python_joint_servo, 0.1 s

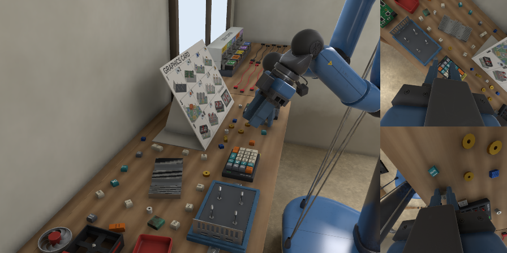R joints -44 8 95 0 -103 -29, 372 61 22, 0 0 -100, 95 -31 0, 17. L joints 28 -9 138 0 -95 0, 410 394 190, 50 27 -83, 48 -88 0, 28. Torso joints 702. Base. Camera 372 1162 564, 23 -86 -47, -97 -26 0
right.servo_j([-0.760, 0.135, 1.660, -0.001, -1.798, -0.498])
right.gripper.move(0.017)
left.servo_j([0.494, -0.156, 2.416, -0.002, -1.661, 0.004])
left.gripper.move(0.028)
torso.move(0.702)
base.move(0.000, 0.000, 0.000)

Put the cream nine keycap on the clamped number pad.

right.servo_j([-0.749, 0.136, 1.734, -0.001, -1.873, -0.596])
right.gripper.move(0.012)
